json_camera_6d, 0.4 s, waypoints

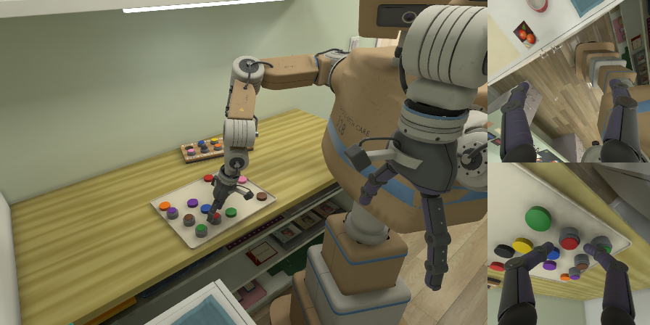R -89 156 932, -29 75 60, -35 49 -79, 47, tips 0 -32 146, 0 32 147. L 202 92 396, 3 85 52, -17 -51 84, 126, tips 0 75 146, 0 -74 147. Base. Camera 661, -3 -85 -52
{"right": {"position": [-0.089, 0.156, 0.932], "rotation": [0.889, 0.442, -0.121, -0.354, 0.495, -0.794], "gripper": 0.047, "thumb": [0.000, -0.032, 0.146], "index": [0.000, 0.032, 0.147]}, "left": {"position": [0.202, 0.092, 0.396], "rotation": [-0.984, 0.117, -0.132, -0.174, -0.511, 0.842], "gripper": 0.126, "thumb": [0.000, 0.075, 0.146], "index": [0.000, -0.074, 0.147]}, "base": [0.000, 0.000, 0.000]}

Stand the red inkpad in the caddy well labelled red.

{"right": {"position": [-0.088, 0.169, 0.939], "rotation": [0.889, 0.442, -0.120, -0.353, 0.496, -0.793], "gripper": 0.032, "thumb": [0.000, -0.024, 0.146], "index": [0.000, 0.023, 0.147]}, "left": {"position": [0.202, 0.092, 0.396], "rotation": [-0.984, 0.116, -0.133, -0.174, -0.511, 0.842], "gripper": 0.126, "thumb": [0.000, 0.075, 0.146], "index": [0.000, -0.074, 0.147]}, "base": [0.000, 0.000, 0.000]}
